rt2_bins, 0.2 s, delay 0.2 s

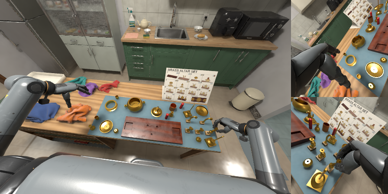R 406 -447 118, -7 18 -98, 94 35 0, 9, tips 17 32 123, 25 58 124, 6 56 124, -14 42 57. L 414 433 316, 1 0 -100, -88 48 -1, 96, tips 17 13 122, 29 -106 123, 6 -107 125, -18 -107 121. Base. Camera 124 8 774, 60 7 -80, 11 -99 0

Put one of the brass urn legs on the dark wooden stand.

0 128 156 152 122 128 138 255 128 128 128 128 128 128 128 128 128 128 128 128 128 128 128 128 128 128 0 128 128 128 128 128 128 128 128 128 128 128 128 128 128 128
